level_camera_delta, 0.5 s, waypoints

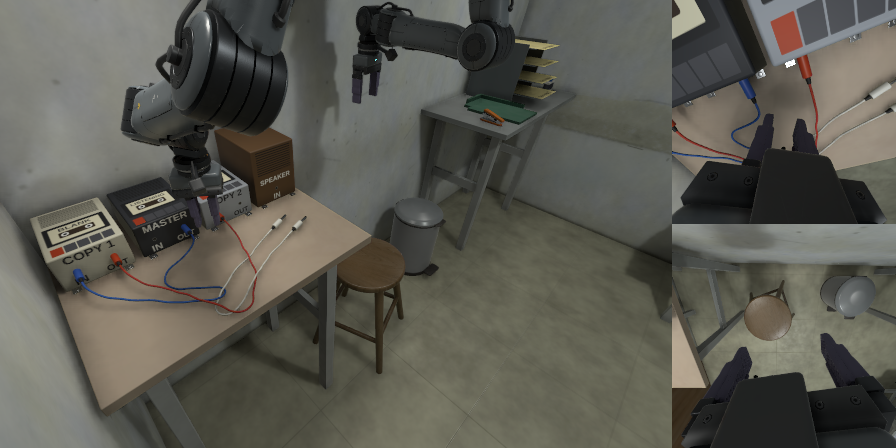R 103 314 1100, 0 100 0, 57 0 82, 94. L -278 447 592, 0 100 -1, 98 0 22, 28. Base. Camera 533, 2 61 79, 100 -3 0

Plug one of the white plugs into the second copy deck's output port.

R500500500 L633521583501567500500
